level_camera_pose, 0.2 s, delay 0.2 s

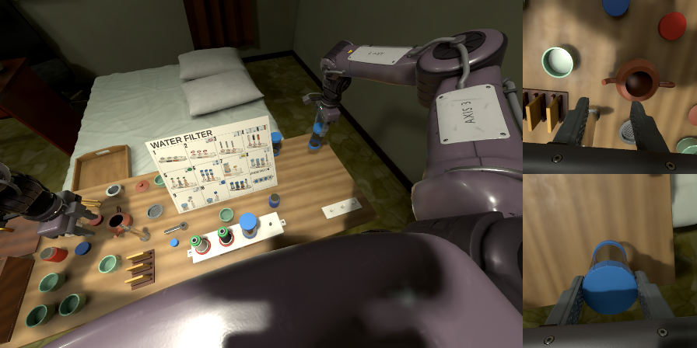R 243 534 568, 0 100 0, -21 0 98, 53. L -521 552 169, 0 100 0, -31 0 95, 44. Base. Camera 1483, 0 84 54, 100 0 0
R561634392500600500479500598053 L370638292500600500469500595044 B500500500

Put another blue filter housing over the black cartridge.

R544627373500600500456500590048
